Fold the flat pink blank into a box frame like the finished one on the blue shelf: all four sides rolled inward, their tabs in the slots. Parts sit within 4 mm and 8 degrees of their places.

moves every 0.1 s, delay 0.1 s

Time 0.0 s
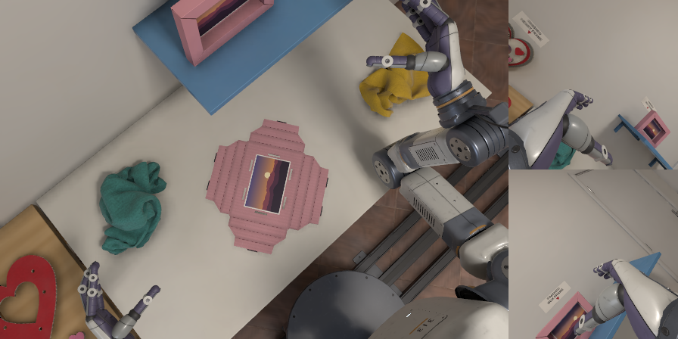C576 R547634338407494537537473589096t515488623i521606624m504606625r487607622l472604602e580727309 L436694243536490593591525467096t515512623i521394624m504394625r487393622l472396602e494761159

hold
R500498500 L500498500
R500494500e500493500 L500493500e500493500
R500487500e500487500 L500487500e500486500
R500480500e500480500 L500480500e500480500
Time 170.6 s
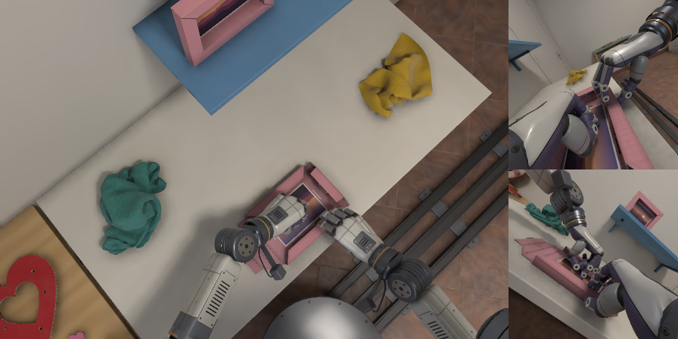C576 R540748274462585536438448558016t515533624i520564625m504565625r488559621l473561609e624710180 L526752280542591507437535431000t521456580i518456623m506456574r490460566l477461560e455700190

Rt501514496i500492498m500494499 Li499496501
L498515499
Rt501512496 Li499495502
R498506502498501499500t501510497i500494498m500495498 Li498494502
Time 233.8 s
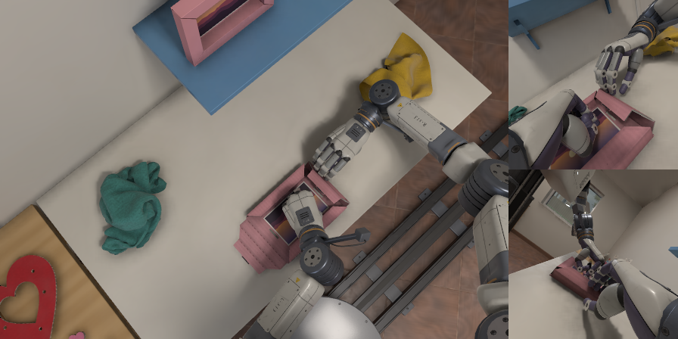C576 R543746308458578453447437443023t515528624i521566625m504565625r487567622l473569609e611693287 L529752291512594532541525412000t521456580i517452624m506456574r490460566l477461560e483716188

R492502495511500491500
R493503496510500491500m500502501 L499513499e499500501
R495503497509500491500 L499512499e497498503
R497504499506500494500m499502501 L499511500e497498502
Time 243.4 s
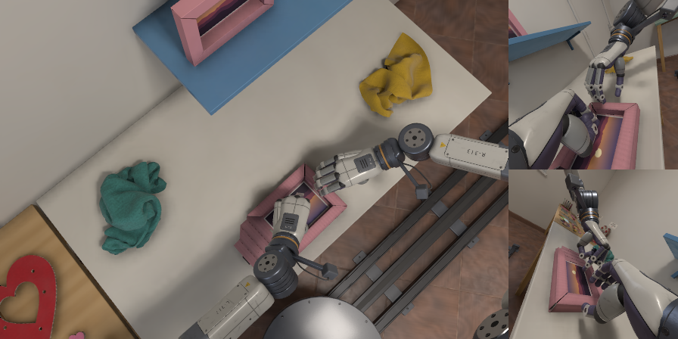C576 R542739296461591487412459476041t515519624i521575625m504575625r487576622l473578609e645666279 L526740283528592527483532407000t521456580i517452625m506456574r490460566l477461560e448692191

R499501482500527494500 L490495490499530498500
R498502482500528494500 L486494486500527498500
R497502481500529494500 L481494479500523499500e510423527
R496503480500530494500 L481494473499516500500e499457504
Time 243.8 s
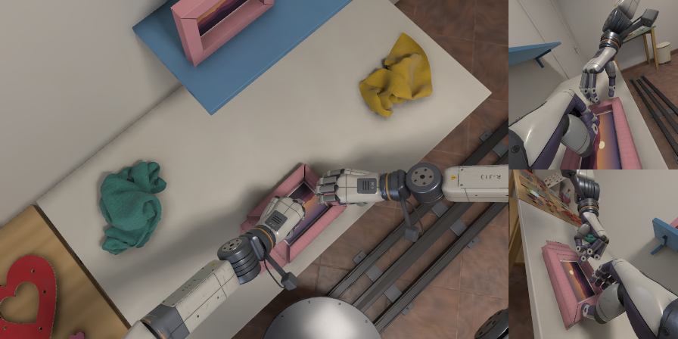C576 R542739289467594502406467511041t515519624i521575625m504575625r487576622l473578609e648656279 L522738278539591513447534422000t521456580i517452625m506456574r490460566l477461560e442658204

R494504481499530495500 L485496471e490483491
R493505482499531495500 L491498479e489495489
R492506483498530495500 L496499490e494499493
R494506486498526496500
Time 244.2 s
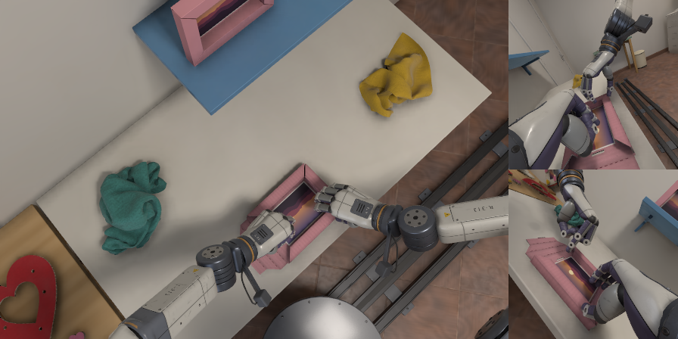C576 R540741281476596512417473549041t515519624i521575625m504575625r487576622l473578609e649669274 L516736268540591507437533430000t521456580i517452625m506456574r490460566l477461560e440647203

R495504490499519497500
R497504494500512498500
R499501498500505499500
R500500500
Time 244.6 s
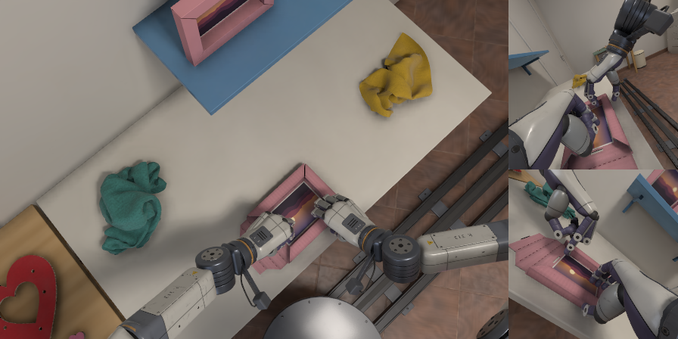C576 R539743277484598515433478571041t515519624i521575625m504575625r487576622l473578609e645688265 L516736267540591507437533430000t521456580i517452625m506456574r490460566l477461560e439647202

hold
hold
R500508500499500499500
R499515500497500497500
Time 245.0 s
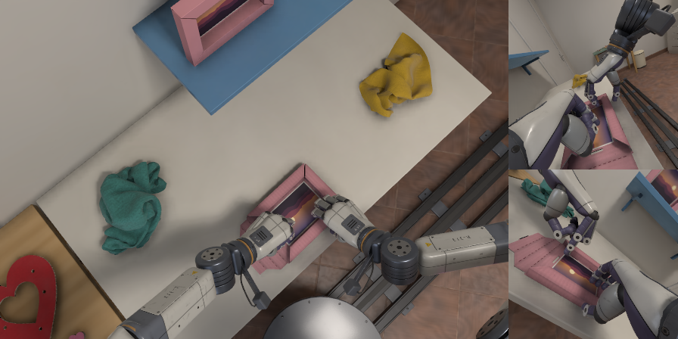C576 R539743277485598516433478571041t515519624i521575625m504575625r487576622l473578609e645689264 L516736267540591507437533430000t521456580i517452625m506456574r490460566l477461560e440647202

R499518500497500497500
R499514501498500498500
R500510501
R500505500
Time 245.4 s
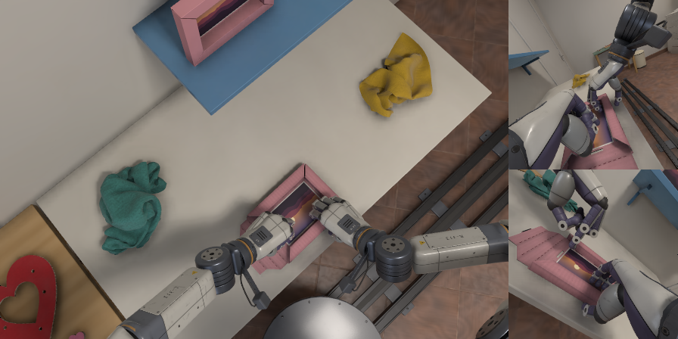C576 R539749277488598512433483572041t515519624i521575625m504575625r487576622l473578609e643692264 L516736267540591507437533430000t521456580i517452625m506456574r490460566l477461560e440647202

hold
hold
hold
Rt500512500i500489500m500489500r500488500l500489500
hold
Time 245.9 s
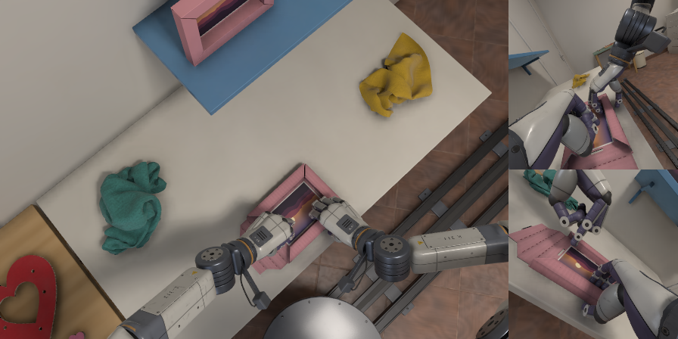C576 R539750277488599512433483572041t515519624i521575625m504575625r487576622l473578609e643692263 L516736267540591507437533430000t521456580i517452625m506456574r490460566l477461560e440647202

Rt500501500i500498500m500499500r500495500l500495500
Rt500504499i500500499m500501500r500499500l500497500
Rt501509498i499497499r500498499
Rt501512497i499494499m500497499l500497500
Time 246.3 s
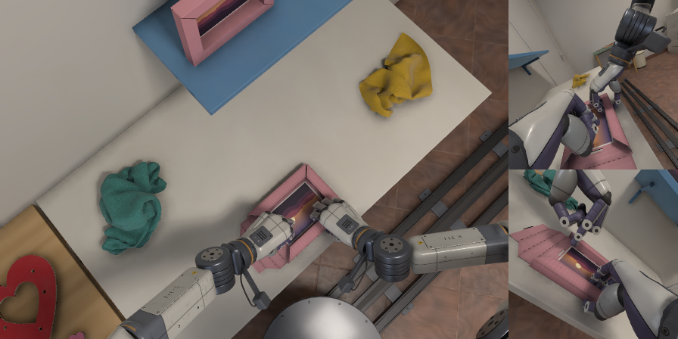C576 R539750277488599512433483572028t515526624i521568625m504569625r487567622l473568609e643692263 L516736267540591507437533430000t521456580i517452625m506456574r490460566l477461560e440647202

R501500501500498500500t500509498 L500500499
R501500503500495500500i500494499m500497500 L499500497
R502501507500490500500m500498500l500499500 L499500494
R502501511500484500500t500509498i500493499 L498499492
